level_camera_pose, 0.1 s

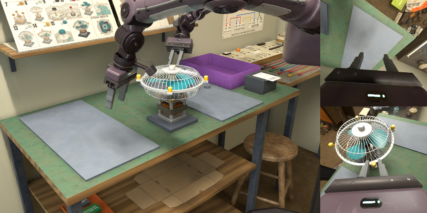R 54 386 1304, -26 67 -70, -94 -1 35, 25. L -144 390 926, -27 96 13, -43 0 -90, 60. Base. Camera 589, 0 41 91, 100 1 0
R513596576474567430406499535025 L464598482473596513457500410060 B500500500

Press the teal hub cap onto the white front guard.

R514596577474567430406500535025 L464598482473596512457500410060
